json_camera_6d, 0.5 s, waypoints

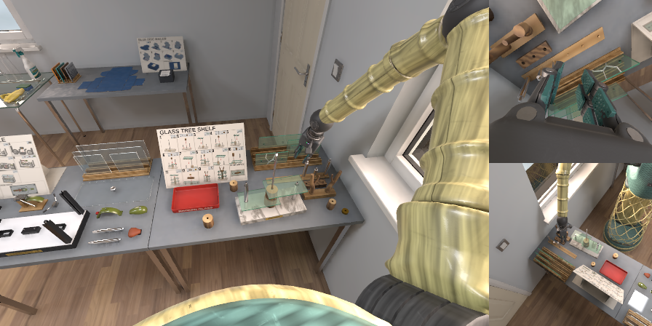R 268 -36 1028, -9 53 84, -78 -56 27, 34. Base. Head -23 45. Camera 894, 0 -71 -70
{"arm": {"position": [0.268, -0.036, 1.028], "rotation": [-0.618, 0.635, -0.463, -0.781, -0.564, 0.268], "gripper": 0.034}, "base": [0.000, 0.000, 0.000], "head": [-0.394, 0.782]}

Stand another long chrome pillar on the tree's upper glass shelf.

{"arm": {"position": [0.312, -0.038, 1.078], "rotation": [-0.612, 0.562, -0.557, -0.791, -0.439, 0.426], "gripper": 0.034}, "base": [0.000, 0.000, -0.001], "head": [-0.392, 0.782]}
